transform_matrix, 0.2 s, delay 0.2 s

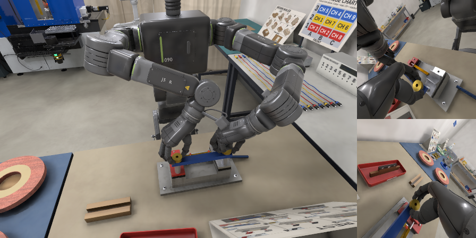R 499 -77 161, 0 -1 -100, 29 -96 1, 26, tips 14 26 124, 24 66 125, 6 66 125, -10 43 56, -22 42 51. L 498 85 160, 0 -1 -100, 45 89 -1, 25, tips 17 -26 124, 24 -66 126, 6 -67 125, -10 -43 56, -22 -41 51. Base. Camera 895 -127 638, -77 11 -63, 17 98 -3
right matrix: 0.956 0.293 0.001 0.499 0.293 -0.956 -0.005 -0.077 -0.001 0.005 -1.000 0.161; gripper: 0.026; thumb: 0.014 0.026 0.124; index: 0.024 0.066 0.125; middle: 0.006 0.066 0.125; ring: -0.010 0.043 0.056; little: -0.022 0.042 0.051
left matrix: -0.895 0.446 -0.004 0.498 0.446 0.895 -0.006 0.085 0.001 -0.007 -1.000 0.160; gripper: 0.025; thumb: 0.017 -0.026 0.124; index: 0.024 -0.066 0.126; middle: 0.006 -0.067 0.125; ring: -0.010 -0.043 0.056; little: -0.022 -0.041 0.051
base: 0.000 0.000 0.000

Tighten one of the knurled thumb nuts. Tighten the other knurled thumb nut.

right matrix: 0.921 0.390 0.000 0.500 0.390 -0.921 -0.006 -0.077 -0.002 0.005 -1.000 0.161; gripper: 0.031; thumb: 0.015 0.022 0.124; index: 0.024 0.069 0.125; middle: 0.006 0.069 0.125; ring: -0.010 0.041 0.056
left matrix: -0.932 0.362 -0.001 0.499 0.362 0.932 0.006 0.084 0.003 0.005 -1.000 0.161; gripper: 0.031; thumb: 0.017 -0.024 0.124; index: 0.024 -0.070 0.126; middle: 0.006 -0.071 0.125; ring: -0.010 -0.041 0.056; little: -0.021 -0.041 0.051
